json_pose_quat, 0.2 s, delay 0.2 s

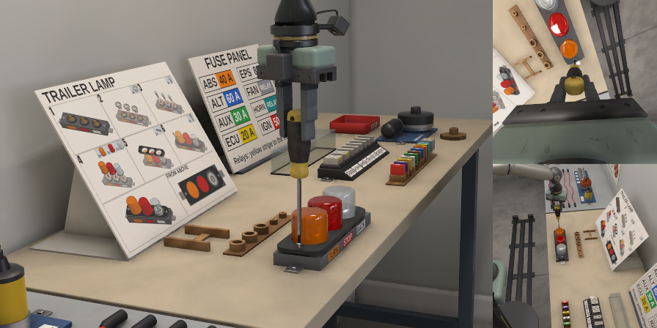R 366 -421 208, 0 0 -100, 32 95 0, 31. Camera 1404 18 425, -87 -44 -23, -44 90 -4
{"arm": {"position": [0.366, -0.421, 0.208], "rotation": [0.001, -0.163, -0.987, 0.001], "gripper": 0.031}}

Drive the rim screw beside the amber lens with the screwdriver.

{"arm": {"position": [0.366, -0.421, 0.211], "rotation": [0.001, -0.104, -0.995, 0.001], "gripper": 0.023}}
